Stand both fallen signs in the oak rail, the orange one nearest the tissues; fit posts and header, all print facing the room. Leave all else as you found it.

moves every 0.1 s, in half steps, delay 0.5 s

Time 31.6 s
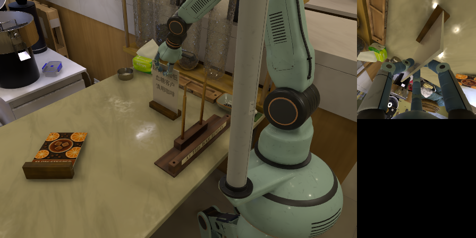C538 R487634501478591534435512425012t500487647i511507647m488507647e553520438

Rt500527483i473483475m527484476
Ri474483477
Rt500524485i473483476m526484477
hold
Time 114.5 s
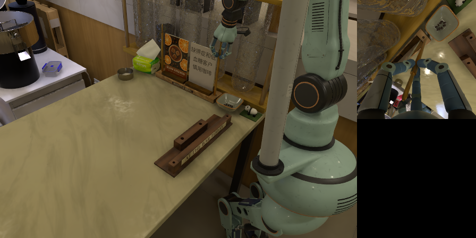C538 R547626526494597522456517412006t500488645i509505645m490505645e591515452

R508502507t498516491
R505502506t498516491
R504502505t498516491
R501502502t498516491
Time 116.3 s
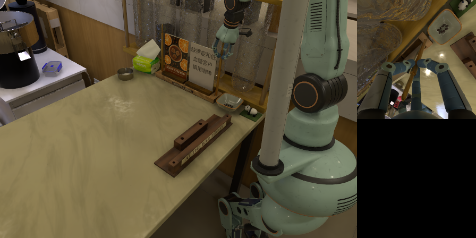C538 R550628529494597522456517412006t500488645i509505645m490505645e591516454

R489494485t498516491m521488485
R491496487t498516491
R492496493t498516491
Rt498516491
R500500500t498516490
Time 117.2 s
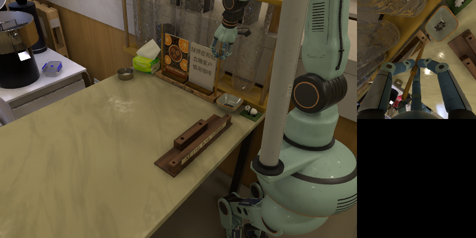C538 R547626525494597522456517412006t500488645i509505645m490505645e591515452

R501502509t498516491
R503502510t498516491
R504502509t498516491
R504502509t498516491
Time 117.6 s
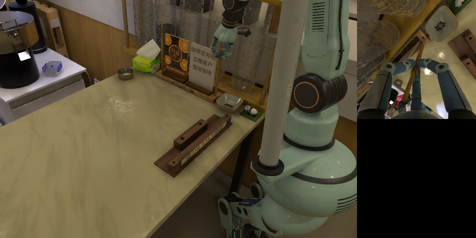C538 R548626525494597522456517412006t500488645i509505645m490505645e591515452

R501502509t498516491
R501502509t498516491
R501502504t498516491
R501502502t498516491
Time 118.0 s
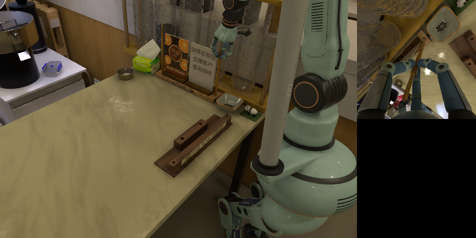C538 R548626527494597522456517412006t500488645i509505645m490505645e591516453

R500504500t498516491
R500508500t498516491i483490489
R502510499t498516491
R500500500t498516491m521487485
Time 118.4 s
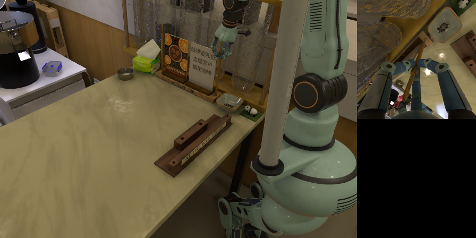C538 R548627529494597521456517412006t500488645i509505645m490505645e590516454

Rt498516491m520488486
Rt498516491m521487485
Rt498516491
Rt498516491
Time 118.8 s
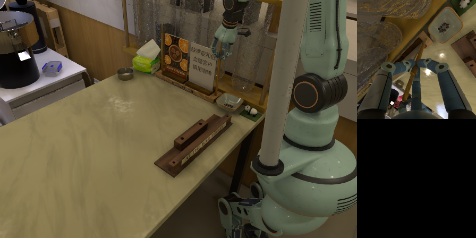C538 R548628529493597522456517412006t500488645i509505645m490505645e590516455

Rt498516491
Rt498516491
R499498498t498516491
R498496497t498516491
R494494492t498516491
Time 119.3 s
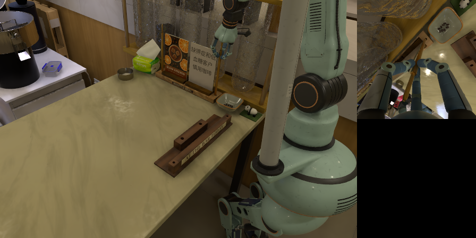C538 R548628529494597522456517412006t500488645i509505645m491505645e590516455

R491492487t498516491
R489492485t498516491
R490496490t498516491
R494498495t498516491
Rt498516491
Rt498516491
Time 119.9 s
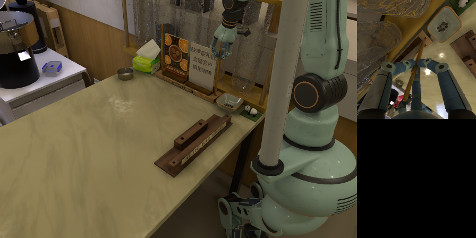C538 R548627528494597522456517412006t500488645i510505645m491505645e590516454

Rt498516491
Rt498516491
R503500500t498516491
R504502502t498516491
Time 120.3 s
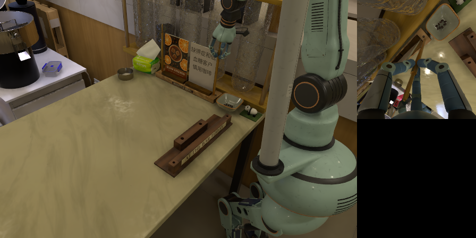C538 R546626526494597522456517412006t500488645i510505645m491505645e591516453

R505502504t498516491
R508502507t498516491
R508502507t498516491
R509504506t498516491
R508502504t498516491
R505502504t498516491
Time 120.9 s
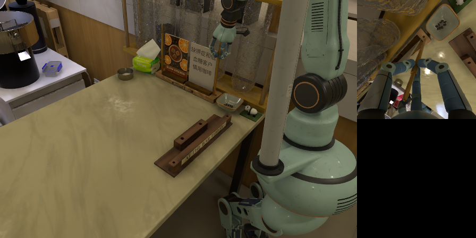C538 R546626526494597522456517412006t500488645i510505645m491505645e591516453

Rt498516491i482491488
R501502502t498516491
R500506500t498516491
R500510500t498516491
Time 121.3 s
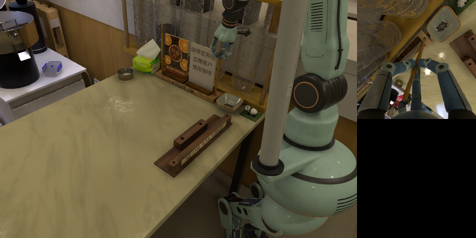C538 R548627527494597522456517412006t500488645i510505645m491505645e591516453

R500510500t498516491
R501510502t498516491
R504510505498500501500t498516491
R504508505497500502500t498516491
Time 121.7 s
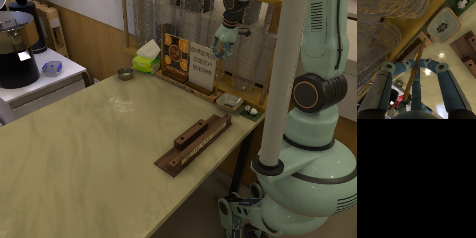C538 R549627528494597522456517412006t500488645i509505645m490505645e591516454

R502508503t498516491
R501510502t498516491
R501510502t498516491
R502510499t498516491
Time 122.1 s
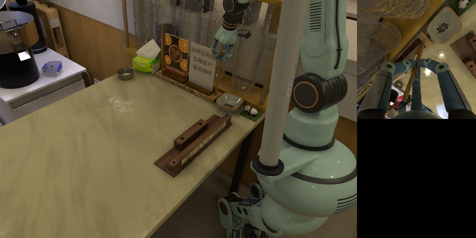C538 R549629528494597522456517412006t500488645i509505645m490505645e590517455

R502508499t498516491
R500508500t498516491m520487485
Rt498516491
R500500500t498516491i483491489m520488486
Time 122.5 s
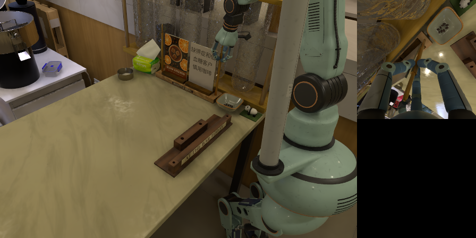C538 R549631529493598520456515411006t500488645i509505645m490505645e589517457

Rt498516491
Rt498516491
Rt498516491
Rt498516491
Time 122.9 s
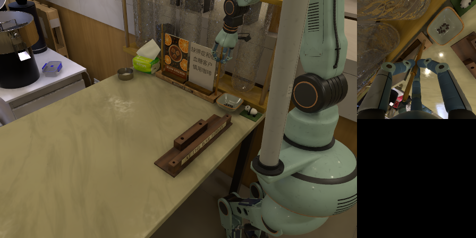C538 R549633529492598520456515411006t500488645i509505645m490505645e589517457

Rt498516491
Rt499511494i489494493m514492491
Rt500503499i497498499m504498499
Rt500498500i501501500m499501500
Rt500496500i503502500m497501500
Rt500493500i507504500m494503500
Rt500487500i513508500m488507500
Rt500490501i510506501m490506501
Rt500495501m494504501
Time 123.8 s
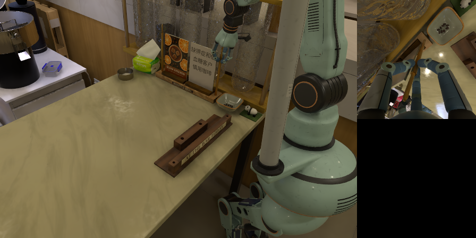C538 R550632529493598520456515411008t500487646i510505646m490506646e589517457

Rt500499501
hold
hold
hold
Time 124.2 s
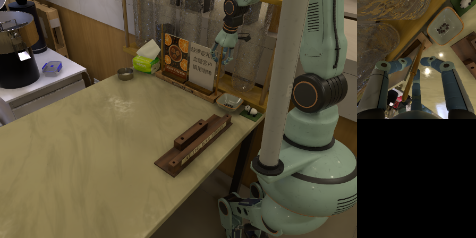C538 R550633529493598520456515411028t500477646i519511646m482510646e589518457

R500496500t500497500i503502500m497502500
R500490500
R500476500
R500460500
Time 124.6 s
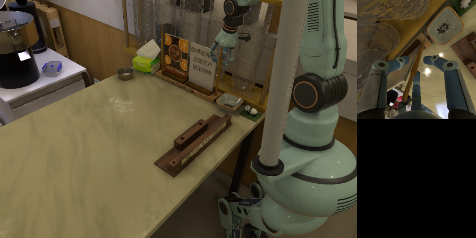C538 R550633529493598520456515411035t500474647i522513646m478513647e589517457

R500446500
R500436500
R500432497
R498436494t500494500i505503500m495503500
R494456478497506500500t500486500i512507500m488507500
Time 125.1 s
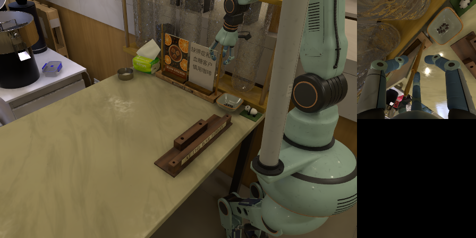C538 R549630529493598520456515411041t500471647i525514646m475514647e590517456

R489484458496512501500
R483514433494518502500
R480536415492522503500
R478548405492524503500
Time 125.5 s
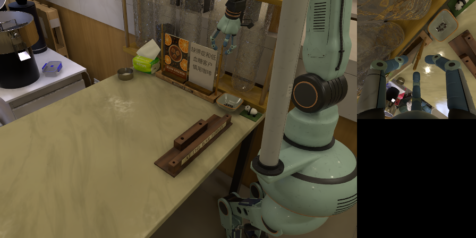C538 R550617529492598520456515411042t500471647i525515646m475514647e593514450

R477552403491524504500
R477552403491524504500
R475552402491524504500
R477550403491524504500
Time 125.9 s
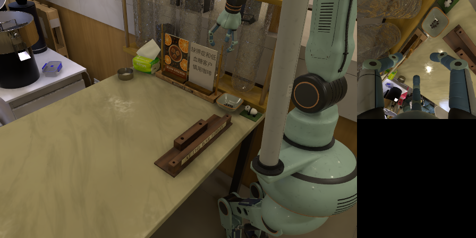C538 R547613520494598519449513415068t500458647i536521647m464521647e596513444

R477550403492526503500
R475550402492526503500
R477550403490524503500
R477552400490524503500
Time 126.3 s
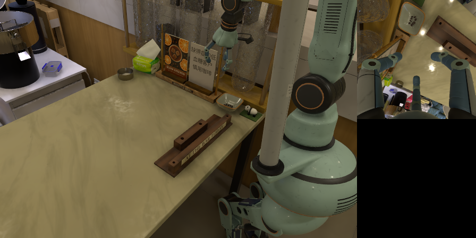C538 R543623499495599515434507425070t500457647i537521646m463521647e599512440

R478550405491524501500
R481542423491520501500
R482534439494516502500
R487530448494514502500
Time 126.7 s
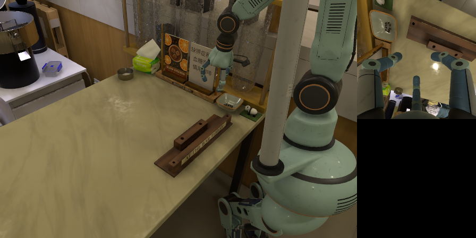C538 R538634477495599511421503439070t500457647i537521646m463521647e597512441

R488532449494514502500
R487542452494512502500
R489552458496510501500
R494552475
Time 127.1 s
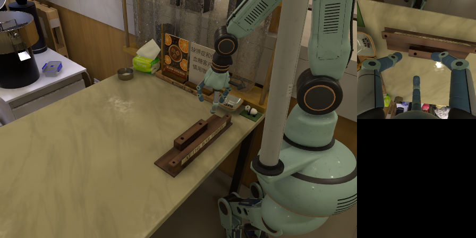C538 R534644458496600507411500454070t500457647i537521646m463521647e590513443

R497546490498502501500
R500530497
R500514500
hold
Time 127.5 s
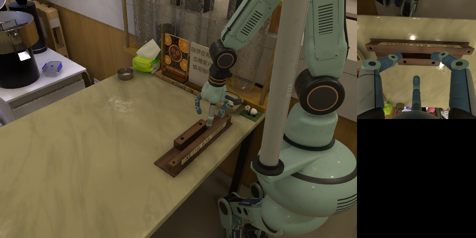C538 R531652447496600504407498463070t500457647i537521646m463521647e580516443

hold
hold
R501504502
R501510502502500499500
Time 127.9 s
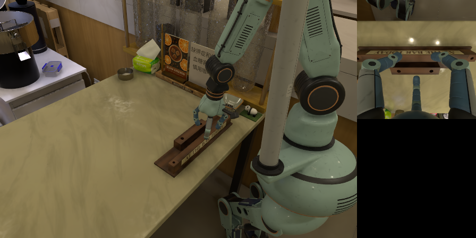C538 R531661443496600503406498466070t500457647i537521646m463521647e570520444

R501522504504500495500
R502534506505500494500t500505500i496498500m505497500
R502544506505502496500
R502548503503502498500t500505500i496498500
R501542502502500499500t500505500i496497500m505497500
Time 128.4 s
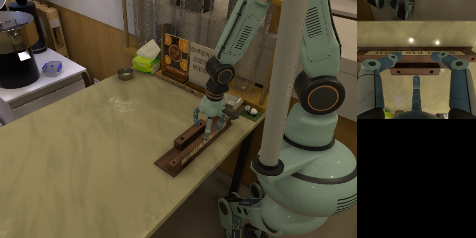C538 R531662443496600503406497466070t500457647i537521646m463521647e569520445

R500532500t500505500i496497500m505497500
R500518500t500505500i496497500m505497500
R500508500t500505500i496498500m505497500
R500502500t500505500i496498500m501500500
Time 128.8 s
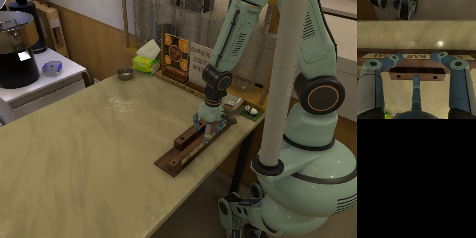C538 R531669444499600506406501466063t500461647i535520647m466520647e561524446

Rt500505500i496498500
Rt500505500i496498500
Rt500505500i496498500
Rt500505500i496498500
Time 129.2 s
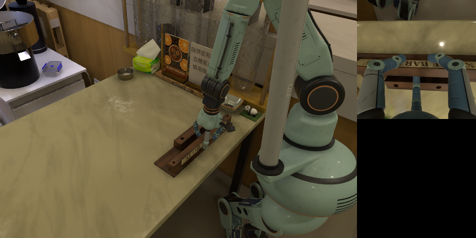C538 R531676445500600507406502466052t500467647i530517647m471517647e553530447

Rt500505500i496498500
Rt500505500i496498500
Rt500505500i496498500
Rt500505500i496498500
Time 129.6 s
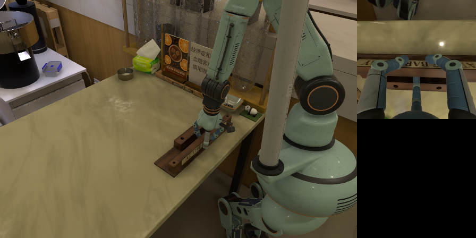C538 R531677445500600507406502466044t500473647i526515646m471517647e553530447

Rt500505500i496497500
Rt500505500i496497500
Rt500505500i496497500
Rt500500499i496498500
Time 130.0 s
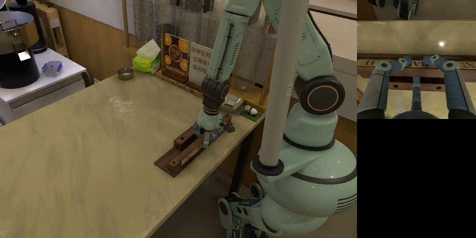C538 R531677445500600507406502466037t500479647i521512647m471517647e553530447

Rt500499499i495498500
Ri495498500
Ri495497500
Ri495497499
